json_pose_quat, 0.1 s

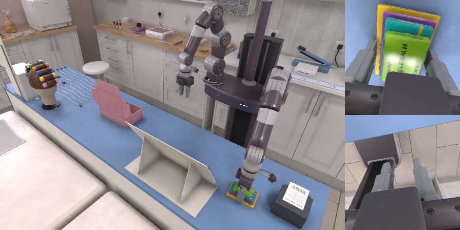R 255 -267 183, -1 0 -100, 0 -100 0, 34. L 561 285 24, 1 0 -100, -100 -9 -1, 77. Base. Camera 1254 423 860, -65 -51 -57, -62 78 2
{"right": {"position": [0.255, -0.267, 0.183], "rotation": [0.001, 1.000, 0.002, -0.007], "gripper": 0.034}, "left": {"position": [0.561, 0.285, 0.024], "rotation": [0.004, -0.738, 0.675, -0.003], "gripper": 0.077}, "base": [0.000, 0.000, 0.000]}

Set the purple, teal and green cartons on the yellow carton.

{"left": {"position": [0.561, 0.285, 0.025], "gripper": 0.094}}
